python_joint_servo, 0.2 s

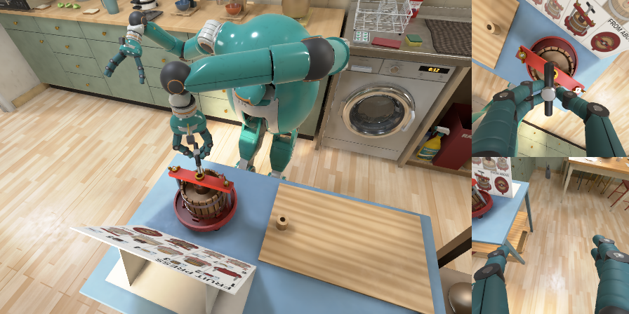R joints -19 49 74 130 -89 87 -110, 286 -516 1064, 75 11 -65, 27 -95 16, 126, tips 0 -75 146, 12 74 147, -12 74 147. L joints 125 33 -93 69 -62 86 6, 521 0 1067, -1 0 -100, 62 -79 -1, 13, tips 0 15 144, 12 -16 146, -12 -14 146. Torso joints 462. Base. Camera 893 357 1581, -58 -35 -73, -47 88 -5
right.servo_j([-0.331, 0.860, 1.283, 2.265, -1.556, 1.514, -1.913])
right.gripper.move(0.126)
right.move_thumb(0.000, -0.075, 0.146)
right.move_index(0.012, 0.074, 0.147)
right.move_middle(-0.012, 0.074, 0.147)
left.servo_j([2.183, 0.583, -1.631, 1.205, -1.079, 1.508, 0.113])
left.gripper.move(0.013)
left.move_thumb(0.000, 0.015, 0.144)
left.move_index(0.012, -0.016, 0.146)
left.move_middle(-0.012, -0.014, 0.146)
torso.move(0.462)
base.move(0.000, 0.000, 0.000)

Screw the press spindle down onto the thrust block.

right.servo_j([-0.332, 0.860, 1.284, 2.266, -1.555, 1.514, -1.913])
left.servo_j([2.172, 0.559, -1.633, 1.178, -1.086, 1.501, 0.107])
left.gripper.move(0.000)
left.move_thumb(0.000, -0.009, 0.132)
left.move_index(0.012, 0.006, 0.137)
left.move_middle(-0.012, 0.005, 0.137)
